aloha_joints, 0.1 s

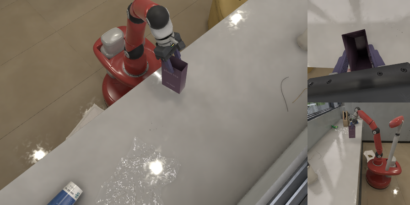R joints 2 8 -25 48 18 105 -31, 476 -107 1006, 38 8 -92, 21 -98 0, 47. Torso joints 182. Camera 875 -580 1882, -34 30 -89, 67 74 0
[0.038, 0.146, -0.431, 0.842, 0.312, 1.833, -0.540, 0.43, 0.182]

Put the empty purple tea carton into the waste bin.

[0.075, 0.064, -0.471, 0.944, 0.264, 1.778, -0.513, 0.40, 0.182]
